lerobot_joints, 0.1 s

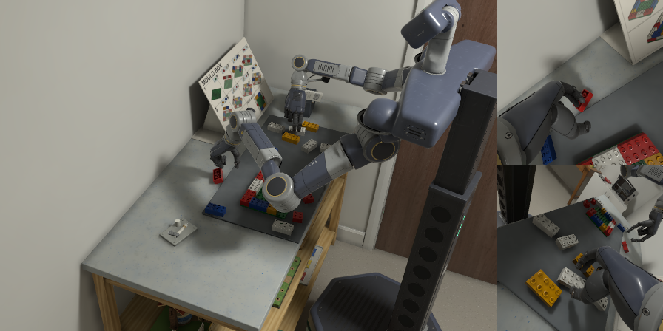R joints 29 62 -61 44 86 -98 -104, 539 -196 50, 0 0 -100, -41 91 0, 39, tips 15 20 124, 23 73 125, 6 74 125, -9 40 66, -21 39 59. L joints 42 60 -72 79 46 -77 42, 582 207 83, -20 -15 -97, -96 -16 22, 39, tips 15 -20 124, 24 -74 125, 6 -74 126, -10 -40 66, -21 -39 59. Torso joints 604. Base. Camera -300 1441 1269, 43 -66 -62, -83 -56 3
{"right_j1.pos": 29.0, "right_j2.pos": 62.3, "right_j3.pos": -60.7, "right_j4.pos": 43.9, "right_j5.pos": 86.3, "right_j6.pos": -97.6, "right_j7.pos": -104.3, "right_grip.pos": 40, "right_thumb_x.pos": 15.2, "right_thumb_y.pos": 20.0, "right_thumb_z.pos": 124.2, "right_index_x.pos": 23.5, "right_index_y.pos": 73.5, "right_index_z.pos": 125.1, "right_middle_x.pos": 6.2, "right_middle_y.pos": 73.7, "right_middle_z.pos": 125.1, "right_ring_x.pos": -9.5, "right_ring_y.pos": 39.7, "right_ring_z.pos": 66.0, "right_little_x.pos": -21.3, "right_little_y.pos": 38.7, "right_little_z.pos": 59.5, "left_j1.pos": 41.7, "left_j2.pos": 60.2, "left_j3.pos": -72.3, "left_j4.pos": 78.9, "left_j5.pos": 45.8, "left_j6.pos": -76.7, "left_j7.pos": 42.3, "left_grip.pos": 41, "left_thumb_x.pos": 15.3, "left_thumb_y.pos": -19.7, "left_thumb_z.pos": 124.2, "left_index_x.pos": 24.2, "left_index_y.pos": -73.9, "left_index_z.pos": 125.5, "left_middle_x.pos": 6.2, "left_middle_y.pos": -74.1, "left_middle_z.pos": 125.8, "left_ring_x.pos": -9.6, "left_ring_y.pos": -39.8, "left_ring_z.pos": 66.0, "left_little_x.pos": -21.0, "left_little_y.pos": -39.2, "left_little_z.pos": 59.2, "t1.pos": 603.7, "forward.pos": 0.0, "left.pos": 0.0, "turn_left.pos": 0.0}

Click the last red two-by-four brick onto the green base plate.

{"right_j1.pos": 29.1, "right_j2.pos": 62.3, "right_j3.pos": -60.7, "right_j4.pos": 43.9, "right_j5.pos": 86.3, "right_j6.pos": -97.7, "right_j7.pos": -104.3, "right_grip.pos": 40, "right_thumb_x.pos": 15.3, "right_thumb_y.pos": 20.0, "right_thumb_z.pos": 124.2, "right_index_x.pos": 23.5, "right_index_y.pos": 73.6, "right_index_z.pos": 125.1, "right_middle_x.pos": 6.1, "right_middle_y.pos": 73.8, "right_middle_z.pos": 125.1, "right_ring_x.pos": -9.5, "right_ring_y.pos": 39.7, "right_ring_z.pos": 66.1, "right_little_x.pos": -20.9, "right_little_y.pos": 38.8, "right_little_z.pos": 59.0, "left_j1.pos": 36.8, "left_j2.pos": 62.4, "left_j3.pos": -70.3, "left_j4.pos": 72.3, "left_j5.pos": 44.9, "left_j6.pos": -80.0, "left_j7.pos": 49.1, "left_grip.pos": 41, "left_thumb_x.pos": 15.5, "left_thumb_y.pos": -19.4, "left_thumb_z.pos": 124.0, "left_index_x.pos": 24.2, "left_index_y.pos": -74.0, "left_index_z.pos": 125.5, "left_middle_x.pos": 6.2, "left_middle_y.pos": -74.2, "left_middle_z.pos": 125.8, "left_ring_x.pos": -9.6, "left_ring_y.pos": -39.8, "left_ring_z.pos": 66.1, "left_little_x.pos": -20.8, "left_little_y.pos": -39.3, "left_little_z.pos": 59.3, "t1.pos": 603.5, "forward.pos": -0.1, "left.pos": 0.0, "turn_left.pos": 0.0}
